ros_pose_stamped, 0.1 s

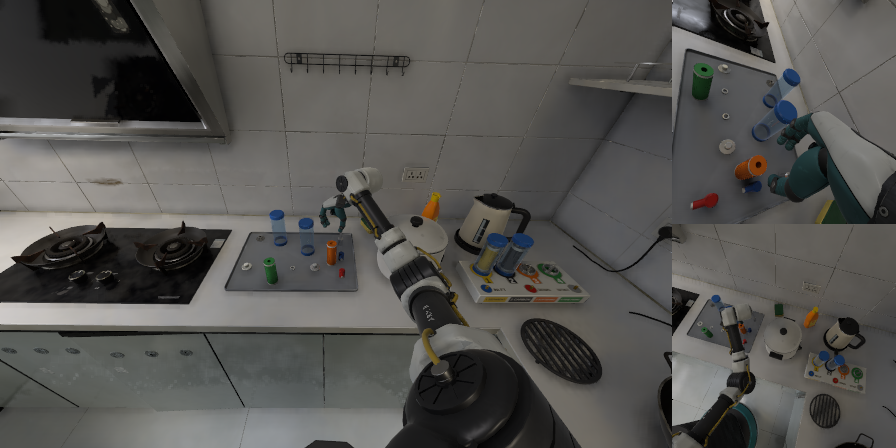R 540 -540 981, 0 0 -100, 99 16 0, 43, tips 14 18 124, 24 76 126, 6 76 125, -10 40 66, -22 39 59. Base. Head -45 34. Camera 73 -68 1465, 56 -59 -58, -71 -71 2
pose: {position: {x: 0.5404, y: -0.5396, z: 0.9813}, orientation: {x: -0.649, y: -0.760, z: 0.002, w: 0.001}}
gripper: {position: 0.0432}
thumb: {thumb_x: 0.0144, thumb_y: 0.0177, thumb_z: 0.1240}
index: {index_x: 0.0240, index_y: 0.0760, index_z: 0.1256}
middle: {middle_x: 0.0064, middle_y: 0.0758, middle_z: 0.1255}
ring: {ring_x: -0.0097, ring_y: 0.0400, ring_z: 0.0660}
little: {little_x: -0.0217, little_y: 0.0389, little_z: 0.0593}
base: {forward: 0.0000, left: 0.0000, turn_left: 0.000}
head: {pan: -0.787, tilt: 0.591}

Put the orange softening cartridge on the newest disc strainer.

pose: {position: {x: 0.5421, y: -0.5354, z: 0.9376}, orientation: {x: -0.648, y: -0.762, z: 0.000, w: -0.001}}
gripper: {position: 0.0434}
thumb: {thumb_x: 0.0145, thumb_y: 0.0173, thumb_z: 0.1240}
index: {index_x: 0.0240, index_y: 0.0769, index_z: 0.1252}
middle: {middle_x: 0.0063, middle_y: 0.0765, middle_z: 0.1249}
ring: {ring_x: -0.0097, ring_y: 0.0400, ring_z: 0.0661}
little: {little_x: -0.0214, little_y: 0.0390, little_z: 0.0589}
base: {forward: 0.0000, left: 0.0001, turn_left: 0.001}
head: {pan: -0.786, tilt: 0.592}
